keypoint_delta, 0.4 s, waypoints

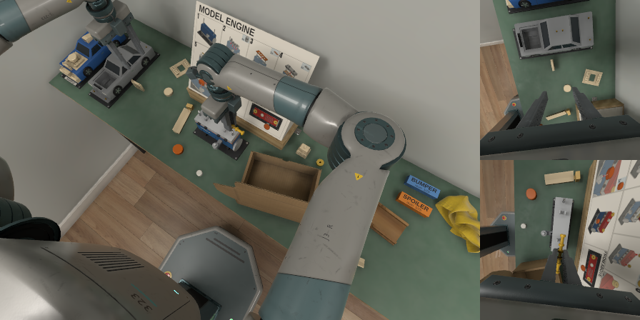R -77 686 375, 1 100 -1, 60 1 80, 13. L -416 657 632, 0 100 0, 57 0 82, 64. Base. Camera 1698, -6 94 35, 100 7 0

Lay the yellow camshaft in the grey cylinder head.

R443526533502499505494499498 L500500500499499500499499500 B500500500
